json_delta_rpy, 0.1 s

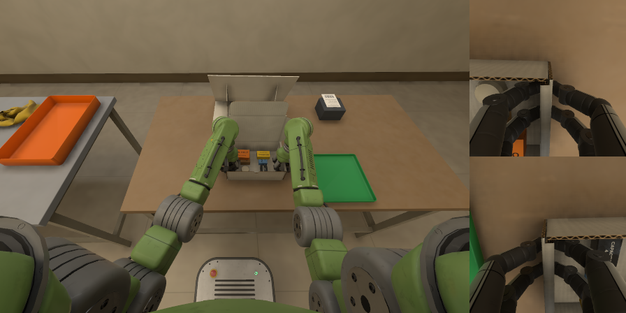R 524 -216 35, 0 0 -100, 1 100 0, 2, tips 19 -8 146, 18 10 146, -18 10 146, -18 -8 146. L 527 32 36, 0 0 -100, 1 100 0, 2, tips 19 7 145, 18 -11 146, -18 -11 146, -18 7 146. Base. Head 0 55. Camera 106 -1 731, 57 0 -82, 0 -100 0

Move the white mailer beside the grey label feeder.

{"right": {"position": {"x": 0.2, "y": -0.3, "z": 11.3}, "grip": 0.00}, "left": {"position": {"x": -0.4, "y": 0.2, "z": 11.3}, "rotation": {"roll": 0.0, "pitch": 0.2, "yaw": 0.0}, "grip": 0.00}}
